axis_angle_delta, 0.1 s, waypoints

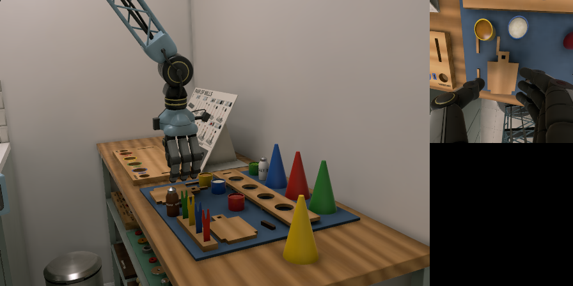R 634 -83 99, 6 12 -99, -35 -93 -14, 70, tips 0 -48 176, 30 45 178, 0 46 178, -30 45 178. Base. Camera -74 -921 411, 70 68 -22, 69 -72 -4

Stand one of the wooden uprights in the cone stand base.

position: 0.0 0.2 -3.4; rotation: -0.79 0.60 0.14 0.6; gripper: 7.1; thumb: 0.0 -0.1 0.0; index: 0.0 0.1 0.0; middle: 0.0 0.0 0.0; ring: 0.0 0.1 0.0
base: -0.1 0.0 0.0
